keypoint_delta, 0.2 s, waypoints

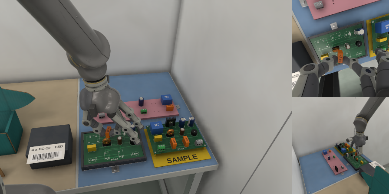R -90 532 483, 12 99 -1, 99 -12 -11, 8, tips 0 -18 176, 30 100 175, 0 13 178, -30 98 175. Base. Camera 633, 4 63 78, 100 -6 0

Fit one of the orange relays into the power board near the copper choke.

R502525461504499500489501512t500509496i500500500m500486495r500498501 B500500500
